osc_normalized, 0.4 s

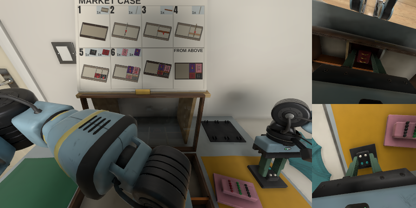R 439 -373 31, -27 0 -96, -3 100 0, 33. L 320 -11 30, 0 0 -100, -1 100 0, 45. Base. Head 0 32. Camera 237 0 420, 85 0 -53, 0 -100 0

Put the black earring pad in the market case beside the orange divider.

[-0.012, 0.024, 0.245, 0.000, 0.000, 0.000, 0.64, 0.003, 0.028, 0.231, 0.000, 0.000, 0.020, 0.19, 0.000, 0.000, 0.000, 0.000, 0.000]
